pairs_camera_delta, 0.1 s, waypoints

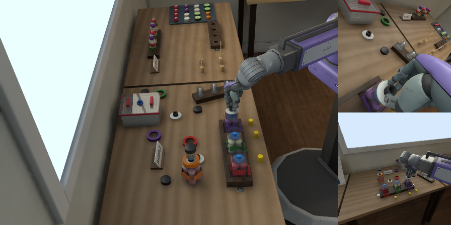R 242 -24 1462, 11 83 55, -39 -47 79, 14, tips 16 33 122, 23 63 123, 6 62 122, -8 29 64, -17 31 56. Base. Camera 1071, -9 -77 -64

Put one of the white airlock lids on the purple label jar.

position x=-1 y=+3 z=+3 rotation rx=+3.3 ry=-1.0 rz=+0.7 grip=-14 thumb thumb_x=+0 thumb_y=+10 thumb_z=-3 index index_x=-1 index_y=-6 index_z=-1 middle middle_x=+0 middle_y=-5 middle_z=-2 ring ring_x=+0 ring_y=+0 ring_z=-1 little little_x=+1 little_y=+0 little_z=+1 | base forward=+0 left=-1 turn_left=+0.0
